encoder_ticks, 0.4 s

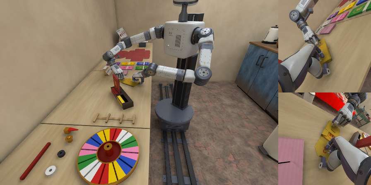R joints 68 45 -77 74 110 -75 -81, 560 -231 -2, 2 -5 -100, -22 98 -5, 18, tips 16 24 106, 17 70 107, 6 44 75, -10 41 66, -21 39 60. L joints 52 28 -69 97 75 -46 -22, 501 -57 5, 6 -25 -97, -20 95 -25, 12, tips 18 -28 106, 17 -66 107, 7 -44 75, -9 -40 66, -21 -39 59. Torso joints 614. Base. Camera 1094 689 525, -53 -65 -54, -76 65 -4
2816,2559,1176,2887,3295,1190,1123,18,16,24,106,17,70,107,6,44,75,-10,41,66,-21,39,60,2644,2364,1261,3153,2902,1528,1793,12,18,-28,106,17,-66,107,7,-44,75,-9,-40,66,-21,-39,59,614,0,0,2048

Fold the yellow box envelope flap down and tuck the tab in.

2809,2551,1176,2879,3299,1194,1118,23,17,25,106,15,80,111,6,43,74,-10,41,66,-21,39,60,2641,2361,1257,3144,2903,1528,1786,13,18,-28,106,17,-67,110,7,-44,75,-9,-40,66,-21,-39,59,613,0,0,2048
